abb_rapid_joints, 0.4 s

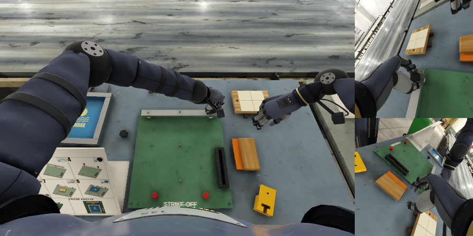R joints 44 67 -61 95 110 -71 -85, 425 -308 143, 0 0 -100, -18 98 0, 35, tips 15 22 124, 24 72 125, 6 72 125, -10 40 66, -21 39 59. L joints 80 -1 -124 72 51 -26 58, 529 -134 72, 1 -1 -100, -65 76 -1, 27, tips 16 -27 124, 24 -69 125, 6 -69 125, -10 -43 56, -22 -41 51. Torso joints 860. Base. Head 2 60. Camera 117 2 704, 50 2 -87, 3 -100 0
T_ROB_R: MoveAbsJ [44.2,66.8,-61.3,94.8,110.1,-70.8,-85.4], vmax, fine, tool0;
T_ROB_R: g_MoveTo 34.9;
T_ROB_R: Set_thumb [14.8,21.9,124.0];
T_ROB_R: Set_index [24.2,71.8,125.3];
T_ROB_R: Set_middle [6.2,71.9,125.3];
T_ROB_R: Set_ring [-9.8,40.1,65.9];
T_ROB_R: Set_little [-21.4,38.9,59.4];
T_ROB_L: MoveAbsJ [80.0,-1.4,-123.6,72.3,50.9,-26.4,58.1], vmax, fine, tool0;
T_ROB_L: g_MoveTo 26.6;
T_ROB_L: Set_thumb [15.8,-27.1,124.3];
T_ROB_L: Set_index [24.0,-68.8,125.2];
T_ROB_L: Set_middle [6.3,-68.6,125.4];
T_ROB_L: Set_ring [-9.9,-42.5,55.9];
T_ROB_L: Set_little [-21.6,-41.5,50.9];
Set_torso [859.9];
Set_base [0.0,0.0,0.0];
Set_head [1.9,59.9];

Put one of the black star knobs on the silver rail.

T_ROB_R: MoveAbsJ [44.2,66.7,-61.3,94.7,110.0,-70.8,-85.5], vmax, fine, tool0;
T_ROB_R: Set_thumb [14.7,21.5,123.9];
T_ROB_R: Set_index [24.2,72.2,125.2];
T_ROB_R: Set_middle [6.1,72.3,125.1];
T_ROB_R: Set_ring [-9.9,40.1,65.8];
T_ROB_R: Set_little [-20.8,38.9,58.9];
T_ROB_L: MoveAbsJ [80.3,-1.6,-124.0,72.0,52.1,-25.6,56.4], vmax, fine, tool0;
T_ROB_L: g_MoveTo 35.2;
T_ROB_L: Set_thumb [14.9,-22.9,124.6];
T_ROB_L: Set_index [24.5,-73.1,125.2];
T_ROB_L: Set_middle [6.2,-72.6,125.7];
T_ROB_L: Set_ring [-10.3,-42.0,56.0];
T_ROB_L: Set_little [-21.1,-41.1,51.8];
Set_head [1.7,59.8];
